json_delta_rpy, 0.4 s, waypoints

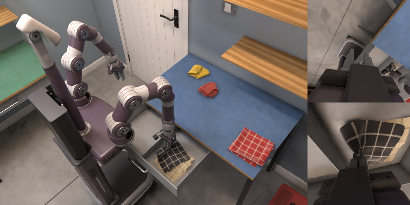R 278 -289 681, -21 -11 -97, 1 -99 11, 8. L 366 206 894, 8 -12 -99, 42 -90 14, 30. Base. Camera -264 -894 2066, 41 51 -76, 71 -70 -9

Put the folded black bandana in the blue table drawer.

{"right": {"position": {"x": -16.3, "y": 3.3, "z": -8.1}, "rotation": {"roll": 0.1, "pitch": -0.1, "yaw": 0.0}, "grip": 0.05}, "left": {"position": {"x": -0.1, "y": -0.2, "z": 0.1}}, "base": {"forward": 0.1, "left": 0.0, "turn_left": 0.0}}
